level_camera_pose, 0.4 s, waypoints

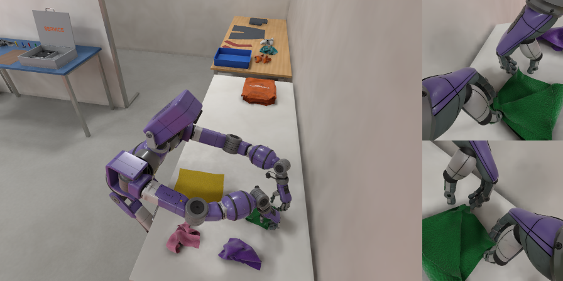R 299 1116 663, -17 98 4, 97 18 -15, 30, tips 15 25 124, 21 69 125, 4 70 126, -13 70 122. L 359 1105 759, -27 96 5, -50 -19 84, 33, tips 15 -23 125, 21 -70 125, 4 -71 125, -13 -71 122. Base. Camera 1956, 1 66 75, 100 -2 0
R575779416483598504597518485030t500500500i500500500m500500500r500500500 L590776440473596505450481584033t500500500i500500500m500500500r500500500 B500500500

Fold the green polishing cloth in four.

R573773413491600502599509487030r500499500 L588770441485599502445489583032t500501500i500500501
